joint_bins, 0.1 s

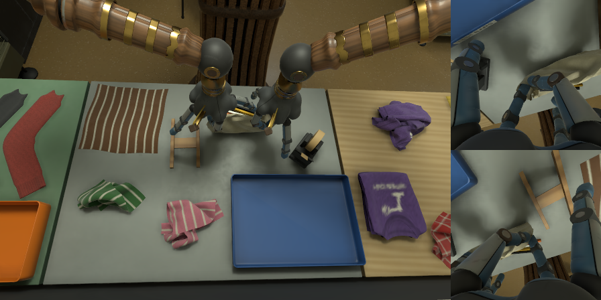R joints 42 77 -118 118 64 -72 -115, 514 -117 111, 0 1 -100, -95 -32 0, 0, tips 0 0 173, 129 0 171, 0 15 183, -140 0 160. L joints 23 95 -131 115 74 -51 -151, 516 68 110, 0 0 -100, 37 -93 0, 0, tips 0 19 178, 115 0 178, 0 0 178, -116 0 177. Torso joints 478. Base. Camera 890 -125 800, -37 7 -93, 1 100 7

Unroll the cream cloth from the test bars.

127 127 128 123 129 129 124 0 128 128 128 128 128 128 128 128 128 128 128 128 127 127 127 123 130 130 121 0 128 128 128 128 128 128 128 128 128 128 128 128 130 128 128 128
